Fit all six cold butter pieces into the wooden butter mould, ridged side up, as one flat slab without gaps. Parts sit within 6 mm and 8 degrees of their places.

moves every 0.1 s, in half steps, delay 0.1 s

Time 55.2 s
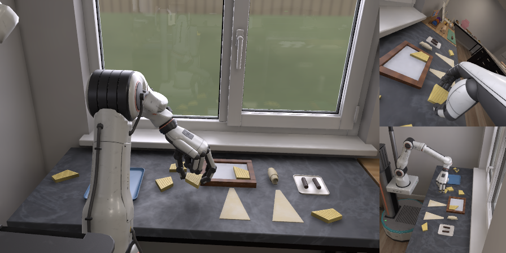C523 R508652503502600498596497474053t521528677i533602678m509603678r486558583l469558574e463551413

R588500579503488494500
R588498579503488492500
R588498579503488492500
R588498579503488492500
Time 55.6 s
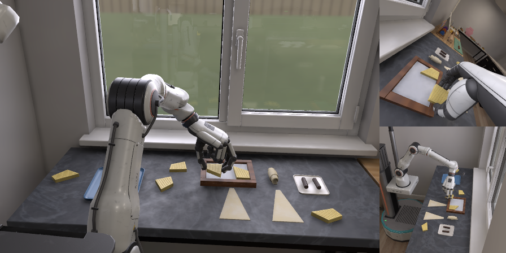C523 R528652521505600498598494482053t521528677i533602678m509603678r486560582l469558574e470560427

R586500579503490494500
R579506570503490494500
R566512559503490494500
R544520541505494494500
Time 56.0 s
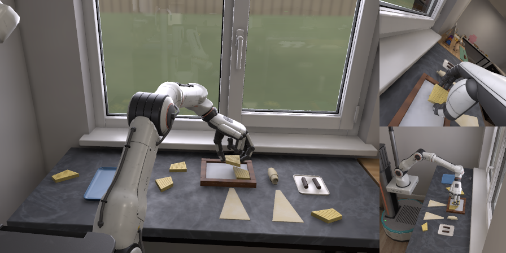C523 R547652538509600497599491489053t521528677i533602678m509603678r486560582l469558574e478573441

R524526523
R509518509502498496500
hold
hold
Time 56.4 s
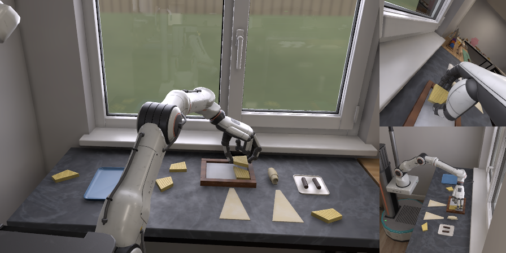C523 R554657544511599498599489492053t521528677i533602678m509603678r486560582l469558574e482580446

hold
R498498498502500500500
hold
R500500498
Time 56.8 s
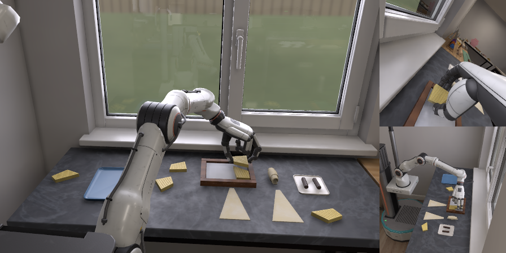C523 R553657544511599499599489493053t521528677i533602678m509603678r486560582l469558574e481579445

R500504500
R498510500
R498516498
R498520498
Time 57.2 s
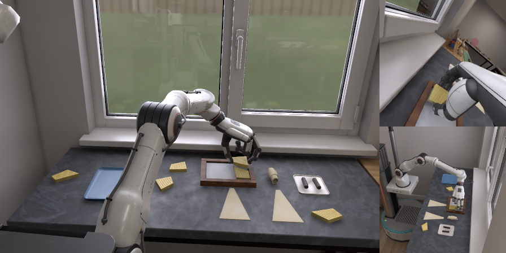C523 R553658544511599499599489492053t521528677i533602678m509603678r486560582l469558574e481580446

R500518498
R500510498
hold
hold
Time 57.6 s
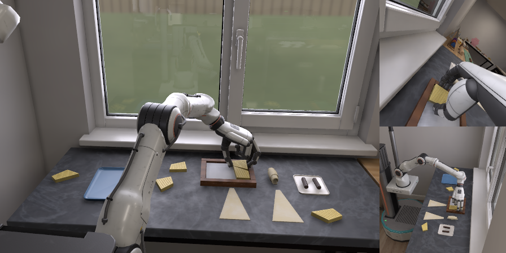C523 R553662544511599499599489492053t521528677i533602678m509603678r486560582l469558574e482580446

Rt501505499i500498499
Rt500502500i500499500m500499500
Rt500499500i500501500m500501500
Rt500498500i500501500m500502500
Rt500498500i500502500m500502500
Rt500498500i500502500m500503500
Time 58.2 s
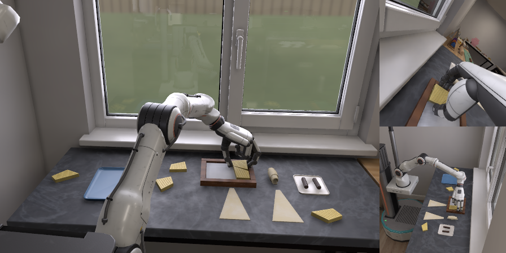C523 R553662544511599499599489492056t521526677i534604678m509604678r486560582l469558574e482580446

Rt500494500i500506500m500506500r500499502l500499502
Rt500490500i500509500m500509500r500500504
Rt500490500r500499505l501496505
Rt500492500r500500505l501498507
